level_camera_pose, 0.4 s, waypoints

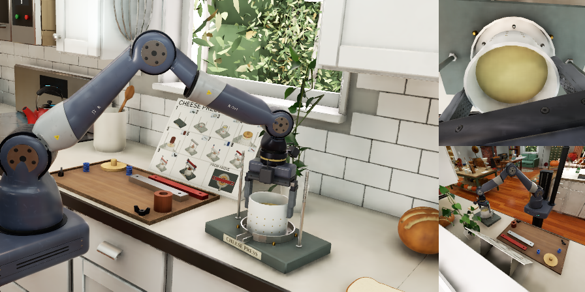R 155 438 1145, 0 100 0, 89 0 -46, 104. Base. Camera 539, 2 24 97, 100 -7 0
R539610536500600500589500454104 B500500500

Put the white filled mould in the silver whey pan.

R539610536500600500589500454094
